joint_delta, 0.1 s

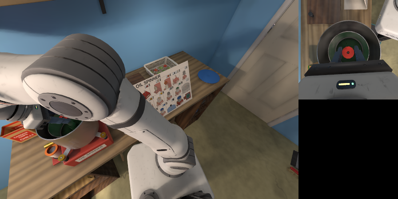R joints -70 25 88 -20 88 -41, 298 433 273, 21 -43 -88, -90 -43 0, 39. Torso joints 505. Base. Camera -3 134 688, 58 -15 -80, -24 -97 0

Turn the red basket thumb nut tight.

R509504495498502493499 B500500500
